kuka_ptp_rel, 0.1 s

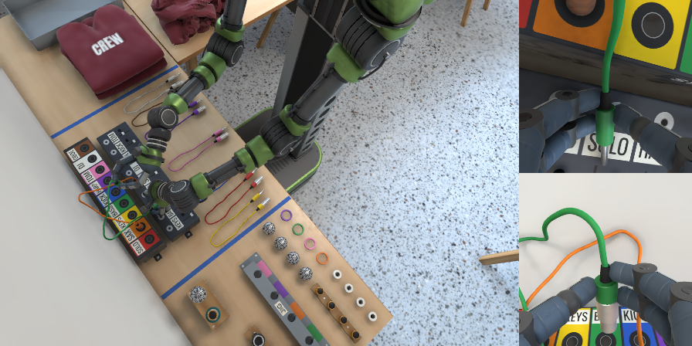R joints -19 13 85 46 -32 50, 738 -2 994, 96 0 -27, 2 -100 6, 10, tips 0 -14 144, 12 11 146, -12 15 146. L joints -6 25 62 49 -62 84, 702 71 829, 35 -10 -93, 14 -98 16, 7, tips 0 13 144, 12 -10 146, -12 -12 147. Torso joints 664. Base. Camera 695 475 2020, -29 -22 -93, -77 63 9

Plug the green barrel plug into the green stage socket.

R: PTP_REL {A1 0.07, A2 0.24, A3 -1.00, A4 1.36, A5 0.73, A6 -1.87}
R: GRIP(0.0)
L: PTP_REL {A1 0.04, A2 -0.46, A3 2.37, A4 -0.59, A5 -1.00, A6 1.17}
L: GRIP(0.0)
